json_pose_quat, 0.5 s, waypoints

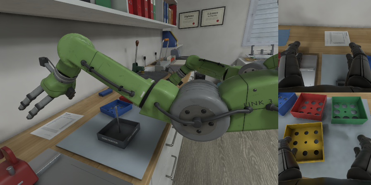R 611 -213 57, 63 33 -71, 46 -89 -1, 126, tips 18 -91 136, 18 90 136, -18 90 136, -18 -87 138. L 655 406 209, 72 26 -65, 34 -94 0, 126, tips 18 74 147, 18 -74 147, -18 -74 147, -18 74 147. Base. Camera 123 484 389, 66 -65 -37, -72 -69 -7
{"right": {"position": [0.611, -0.213, 0.057], "rotation": [0.095, -0.897, -0.218, -0.372], "gripper": 0.126, "thumb": [0.018, -0.091, 0.136], "index": [0.018, 0.090, 0.136], "middle": [-0.018, 0.090, 0.136], "ring": [-0.018, -0.087, 0.138]}, "left": {"position": [0.655, 0.406, 0.209], "rotation": [0.075, -0.894, -0.156, -0.414], "gripper": 0.126, "thumb": [0.018, 0.074, 0.147], "index": [0.018, -0.074, 0.147], "middle": [-0.018, -0.074, 0.147], "ring": [-0.018, 0.074, 0.147]}, "base": [0.000, 0.000, 0.000]}

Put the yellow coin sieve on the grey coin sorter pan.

{"right": {"position": [0.587, -0.150, 0.094], "rotation": [0.096, -0.892, -0.240, -0.371], "index": [0.018, 0.089, 0.136], "middle": [-0.018, 0.089, 0.136], "ring": [-0.018, -0.090, 0.136]}, "left": {"position": [0.654, 0.407, 0.209]}}
